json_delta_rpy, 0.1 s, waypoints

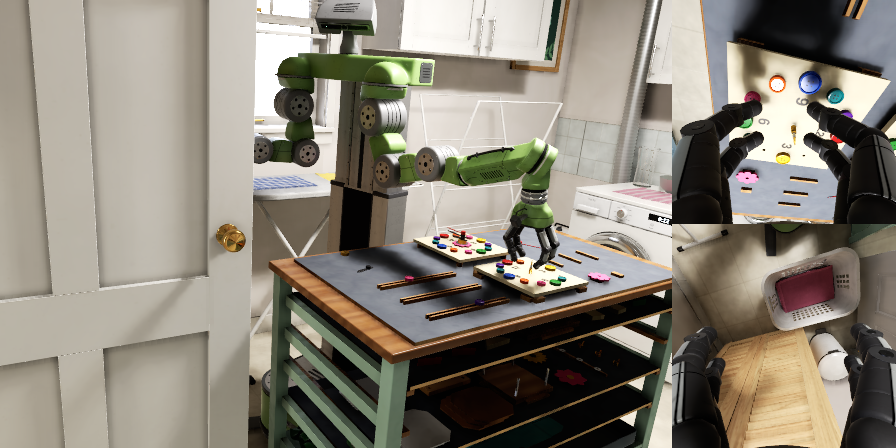R 477 -337 80, 0 0 -100, 49 87 0, 126, tips 18 -74 147, 18 74 147, -18 74 147, -18 -74 147. L 132 737 92, -17 1 -99, -7 -100 0, 43, tips 18 30 146, 18 -29 147, -18 -29 147, -18 30 146. Base. Camera 1427 1282 522, -71 -65 -27, -69 72 6

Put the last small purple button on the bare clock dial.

{"right": {"position": {"x": -0.2, "y": -0.6, "z": -0.3}, "rotation": {"roll": 0.1, "pitch": 0.1, "yaw": 0.4}, "thumb": {"thumb_x": 0.0, "thumb_y": 0.1, "thumb_z": 0.1}, "index": {"index_x": 0.0, "index_y": -0.1, "index_z": 0.0}, "middle": {"middle_x": 0.0, "middle_y": -0.1, "middle_z": 0.0}, "ring": {"ring_x": 0.0, "ring_y": 0.1, "ring_z": 0.0}}, "left": {"position": {"x": 105.9, "y": -7.7, "z": -14.6}, "rotation": {"roll": 0.1, "pitch": -1.4, "yaw": 0.2}, "thumb": {"thumb_x": 0.0, "thumb_y": 0.1, "thumb_z": 0.0}, "index": {"index_x": 0.0, "index_y": -0.3, "index_z": 0.0}, "middle": {"middle_x": 0.0, "middle_y": -0.1, "middle_z": -0.1}, "ring": {"ring_x": 0.0, "ring_y": 0.1, "ring_z": -0.1}}, "base": {"forward": -0.3, "left": 0.1, "turn_left": 0.0}}
